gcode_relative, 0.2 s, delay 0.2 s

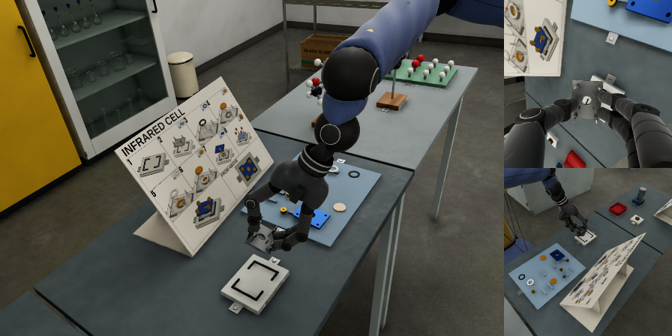R 811 208 108, 45 26 -85, -85 -17 -50, 32, tips 0 -27 177, 15 27 179, -15 27 178. Camera 491 718 684, 46 -69 -57, -86 -49 -10

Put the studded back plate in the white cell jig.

G91 G1 X0.9 Y14.0 Z-16.5 A-4.7 B9.7 C-7.1 S16.7
